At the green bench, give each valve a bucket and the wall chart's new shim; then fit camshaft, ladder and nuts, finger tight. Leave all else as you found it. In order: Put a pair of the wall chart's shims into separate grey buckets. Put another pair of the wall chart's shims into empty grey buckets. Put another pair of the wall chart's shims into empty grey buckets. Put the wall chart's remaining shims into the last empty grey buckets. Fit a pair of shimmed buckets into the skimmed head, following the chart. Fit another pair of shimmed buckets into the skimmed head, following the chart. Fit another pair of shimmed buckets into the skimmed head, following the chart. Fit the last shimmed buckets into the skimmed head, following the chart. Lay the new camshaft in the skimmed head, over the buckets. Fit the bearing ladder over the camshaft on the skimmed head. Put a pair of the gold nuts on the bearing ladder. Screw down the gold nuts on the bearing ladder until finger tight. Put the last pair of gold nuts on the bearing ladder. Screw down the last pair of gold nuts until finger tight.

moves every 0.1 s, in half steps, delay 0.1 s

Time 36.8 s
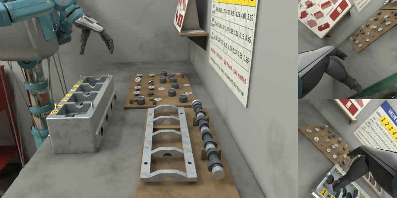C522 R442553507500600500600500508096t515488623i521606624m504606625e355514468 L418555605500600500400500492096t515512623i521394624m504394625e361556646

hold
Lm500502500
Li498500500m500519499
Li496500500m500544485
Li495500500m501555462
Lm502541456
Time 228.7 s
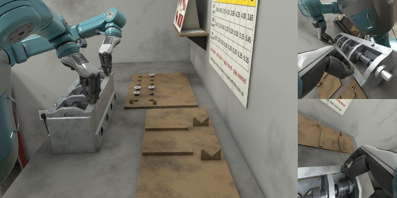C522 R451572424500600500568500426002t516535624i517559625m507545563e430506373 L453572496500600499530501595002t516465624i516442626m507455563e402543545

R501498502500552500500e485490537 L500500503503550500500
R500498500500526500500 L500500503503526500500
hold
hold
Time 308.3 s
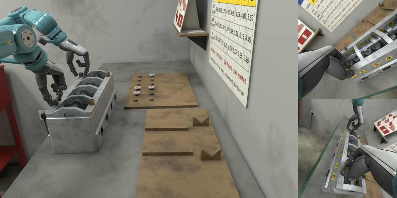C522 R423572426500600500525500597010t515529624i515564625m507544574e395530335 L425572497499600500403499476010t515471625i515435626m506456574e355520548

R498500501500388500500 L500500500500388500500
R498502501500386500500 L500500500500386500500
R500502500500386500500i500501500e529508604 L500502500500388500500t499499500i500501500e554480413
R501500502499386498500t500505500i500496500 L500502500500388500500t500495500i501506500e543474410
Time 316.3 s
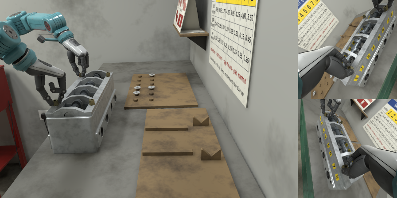C522 R424573425499600500585501552001t514535623i516559624m507544564e386507341 L425573497500600500412500548003t515465624i517442626m506455563e348526554

R500498500500602500500m500501499 L500500500501600502500
R498498501499608498500 L500500503500608500500
R500498500500612497500 L498500501500614500500
R500498500500614500500e513504600 L498500501500614500500
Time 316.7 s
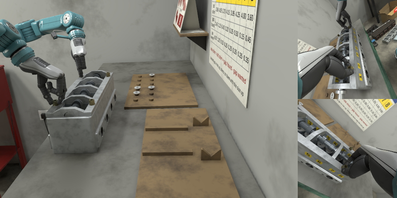C522 R424573425500600500598500479002t514535623i516558624m507545563e387500359 L426573497500600500469500595003t515466624i517442626m506455562e356535552

R500498500500614500500 L500500500502614499500
R498498501500612500500t503511496i502489496 L500500500502614499500t502488496i501513495e583492415
R498498501499592498500t502505499i501495499 L498498501501592502500t501495498i500506498
R498498501499562498500t500499500i500500499 L501498502503562500500t499500500i500499500
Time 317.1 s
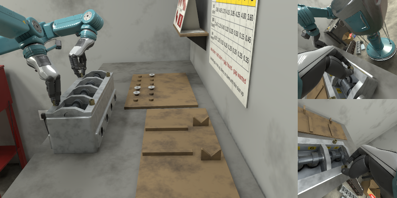C522 R424573425500600500551500414002t514535623i516559625m507545563e389502379 L425573497500600499548501588003t515466624i516442626m506455562e373537538

R498498501500532500500i500501500 L501500502502534499500t500501500
Rt500498500i500501500 L500500500t500502500i501499500
Rt500498500i500501500 Lt499502500i500499500
Lt499504500i500497500
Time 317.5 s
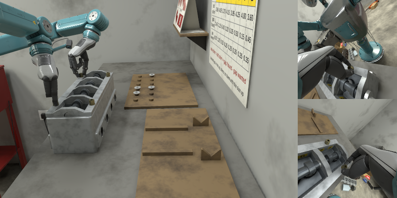C522 R424573425500600500532500405005t514533623i516561625m507545563e390505385 L425573497500600499566501575006t515468624i517439626m506455562e379537531

hold
Lt500501500i500497500m500500502
Lt501500500i499498499m500501506
R502500499
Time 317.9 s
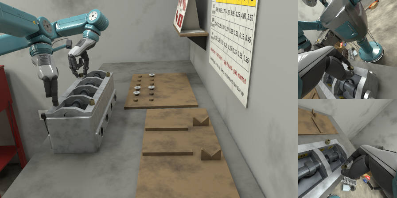C522 R424573425500600500533500405006t514532623i516562625m507545563e390505385 L425573497500600500566500575011t515471624i517436626m506455564e379536531

Lm500500505
R502500499m500500501 Lt500501500i499500500m500499504
Rt501498500i500501500m500499505
R502500499500468500500t501498501i499502501m500499504 L500500500500468500500m500500502
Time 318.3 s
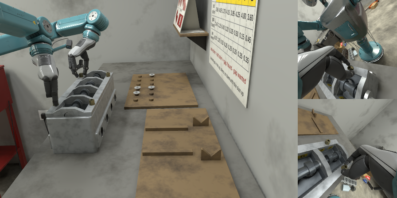C522 R424573425500600500533500405006t514532623i516562625m507545564e390505385 L425573497500600500566500575011t515471624i515435625m506455570e378536531

R502500499500422500500t501498501m499499507e491478450 L500500500502422499500m500500502e449498563
R497498500500394500500i499502500 L498498501500394500500
R497498500500388500500t500499500m500500505 L497498500500386500500m500500502
R500500500500388500500e497500399 L500500500499386498500e416492570
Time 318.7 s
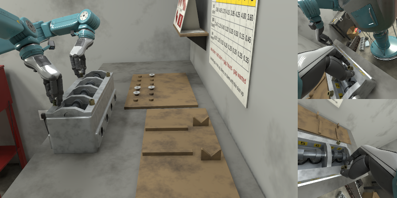C522 R424572425500600500579500439009t515529624i515564625m506543571e389502375 L425573497500600501514499599012t515471624i515435625m506455572e370536542

R500502500500388500500m500500502 L500500500499386498500m500501501
R497500500500392500500m500500502e499528392 L499498498497390500500m500501501
R499500498500398500500 L499498498497396497500
R502500499501402502500e499546413 L502498499499402498500
